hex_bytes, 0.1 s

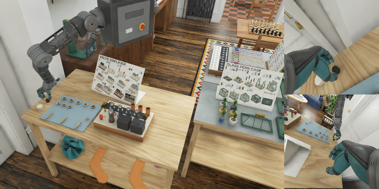R -398 882 1585, 1 100 1, -63 1 -78, 34, tips 15 22 125, 24 72 126, 7 71 126, -10 40 66. L -705 1079 1248, 1 100 -1, 94 -1 -35, 42, tips 15 -18 124, 24 -75 126, 6 -75 125, -10 -40 66. Base. Camera 1936, 2 63 77, 100 -3 0

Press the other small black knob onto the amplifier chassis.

800800800800800800A5380080080080080080080080080080080080080780185A8008008008E5800800800800800800800800800800800800800800800
